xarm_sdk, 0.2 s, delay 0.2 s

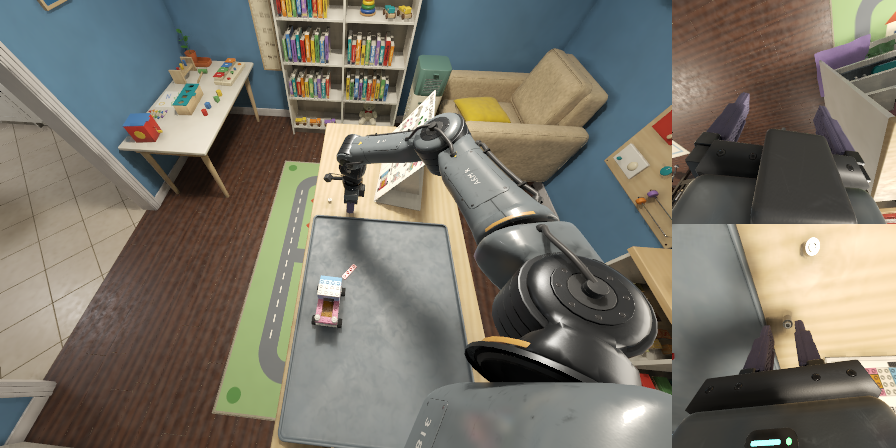R 486 -561 51, 0 0 -100, 49 -87 0, 31. L 207 611 98, 0 0 -100, 0 -100 0, 94. Base. Head -55 58. Camera 200 -57 832, 31 -44 -85, -82 -58 0
right.set_servo_cartesian([486.2, -561.4, 51.2, -179.7, 0.1, 29.4])
right.set_gripper_position(282)
left.set_servo_cartesian([207.0, 610.9, 97.5, -180.0, 0.0, 0.0])
left.set_gripper_position(850)
base.move(0.0, 0.0, 0.0)
head.move(-54.9, 57.7)

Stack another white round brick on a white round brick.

right.set_servo_cartesian([488.7, -565.1, 47.6, -180.1, 0.1, 29.8])
left.set_servo_cartesian([206.6, 610.8, 97.6, -180.0, 0.0, 0.0])
